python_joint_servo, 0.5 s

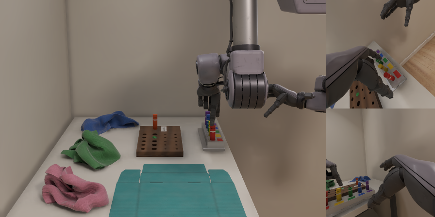R joints 16 -7 59 91 -66 -66, 489 61 132, -6 89 -44, 70 35 62, 96, tips 15 -12 123, 26 105 124, 5 106 125, -16 106 122, -40 102 103. L joints -23 -1 122 7 -62 -13, 342 249 113, 0 0 -100, -98 19 0, 67, tips 15 9 124, 26 -103 125, 5 -43 74, -11 -40 66, -27 -37 59. Torso joints 708. Base. Camera -1129 424 533, 97 0 -25, 0 -100 0
right.servo_j([0.280, -0.115, 1.034, 1.596, -1.149, -1.155])
right.gripper.move(0.096)
right.move_thumb(0.015, -0.012, 0.123)
right.move_index(0.026, 0.105, 0.124)
right.move_middle(0.005, 0.106, 0.125)
right.move_ring(-0.016, 0.106, 0.122)
right.move_little(-0.040, 0.102, 0.103)
left.servo_j([-0.406, -0.011, 2.121, 0.120, -1.085, -0.222])
left.gripper.move(0.067)
left.move_thumb(0.015, 0.009, 0.124)
left.move_index(0.026, -0.103, 0.125)
left.move_middle(0.005, -0.043, 0.074)
left.move_ring(-0.011, -0.040, 0.066)
left.move_little(-0.027, -0.037, 0.059)
torso.move(0.708)
base.move(0.000, 0.000, 0.000)

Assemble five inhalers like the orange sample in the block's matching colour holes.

left.servo_j([-0.395, 0.107, 2.096, 0.188, -1.062, -0.151])
left.gripper.move(0.060)
left.move_thumb(0.015, 0.004, 0.124)
left.move_index(0.025, -0.095, 0.125)
left.move_little(-0.027, -0.038, 0.059)
